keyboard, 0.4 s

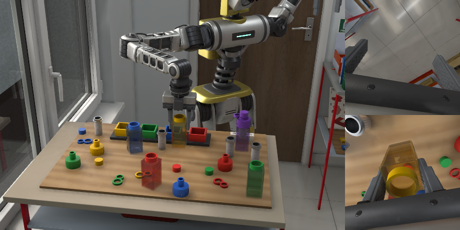R 25 697 1426, 0 100 0, 99 0 -14, 50. L 640 392 1885, 0 100 0, 88 0 48, 110. Base. Camera 847, 0 42 91, 100 0 0

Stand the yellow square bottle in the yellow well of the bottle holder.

R> a45 r55 w42 x4
